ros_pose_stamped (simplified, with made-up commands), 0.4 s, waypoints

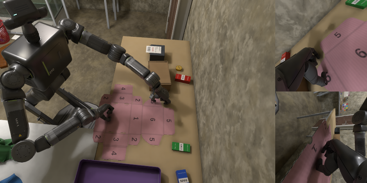R 434 -45 4, 62 20 -75, -31 95 0, 10, tips 17 29 106, 18 65 107, 6 43 75, -10 40 66, -21 39 60. L 676 162 5, -18 -5 -98, -95 -24 19, 33, tips 16 -14 109, 15 -80 110, 6 -44 74, -10 -40 66, -22 -39 59. Base. Camera 790 -513 1053, -22 54 -81, 92 39 1
right_pose: {position: {x: 0.4339, y: -0.0448, z: 0.0036}, orientation: {x: -0.146, y: 0.925, z: 0.054, w: 0.346}}
right_gripper: {position: 0.0103}
right_thumb: {thumb_x: 0.0170, thumb_y: 0.0290, thumb_z: 0.1061}
right_index: {index_x: 0.0175, index_y: 0.0652, index_z: 0.1072}
right_middle: {middle_x: 0.0063, middle_y: 0.0434, middle_z: 0.0746}
right_ring: {ring_x: -0.0099, ring_y: 0.0400, ring_z: 0.0664}
right_little: {little_x: -0.0214, little_y: 0.0394, little_z: 0.0597}
left_pose: {position: {x: 0.6765, y: 0.1624, z: 0.0049}, orientation: {x: 0.785, y: -0.612, z: -0.058, w: 0.075}}
left_gripper: {position: 0.0331}
left_thumb: {thumb_x: 0.0155, thumb_y: -0.0136, thumb_z: 0.1095}
left_index: {index_x: 0.0153, index_y: -0.0798, index_z: 0.1099}
left_middle: {middle_x: 0.0063, middle_y: -0.0437, middle_z: 0.0741}
left_ring: {ring_x: -0.0098, ring_y: -0.0400, ring_z: 0.0660}
left_little: {little_x: -0.0216, little_y: -0.0391, little_z: 0.0593}
base: {forward: 0.0000, left: 0.0000, turn_left: 0.000}

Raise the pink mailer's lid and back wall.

right_pose: {position: {x: 0.4330, y: -0.0449, z: -0.0093}, orientation: {x: -0.147, y: 0.926, z: 0.053, w: 0.345}}
right_gripper: {position: 0.0101}
right_thumb: {thumb_x: 0.0175, thumb_y: 0.0288, thumb_z: 0.1061}
right_index: {index_x: 0.0171, index_y: 0.0654, index_z: 0.1076}
right_middle: {middle_x: 0.0063, middle_y: 0.0435, middle_z: 0.0748}
right_ring: {ring_x: -0.0107, ring_y: 0.0401, ring_z: 0.0660}
right_little: {little_x: -0.0212, little_y: 0.0395, little_z: 0.0597}
left_pose: {position: {x: 0.6743, y: 0.1619, z: 0.0028}, orientation: {x: 0.785, y: -0.612, z: -0.059, w: 0.076}}
left_gripper: {position: 0.0335}
left_thumb: {thumb_x: 0.0155, thumb_y: -0.0134, thumb_z: 0.1095}
left_index: {index_x: 0.0158, index_y: -0.0806, index_z: 0.1105}
left_middle: {middle_x: 0.0063, middle_y: -0.0437, middle_z: 0.0747}
left_ring: {ring_x: -0.0098, ring_y: -0.0400, ring_z: 0.0662}
left_little: {little_x: -0.0213, little_y: -0.0392, little_z: 0.0591}
base: {forward: 0.0000, left: -0.0001, turn_left: 0.000}
